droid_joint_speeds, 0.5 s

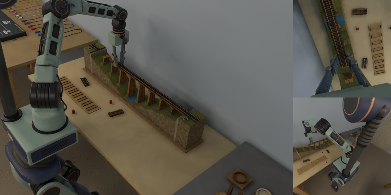R joints -54 45 -50 82 35 69 89, 550 217 172, 0 -1 -100, -100 -1 0, 30. Torso joints 337. Base. Camera -370 -1013 1112, 54 58 -61, 76 -65 6

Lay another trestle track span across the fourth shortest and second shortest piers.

[0.00, 0.00, 0.00, 0.01, 0.00, 0.00, 0.00, 0.62, 0.000, 0.000, 0.000, 0.000]
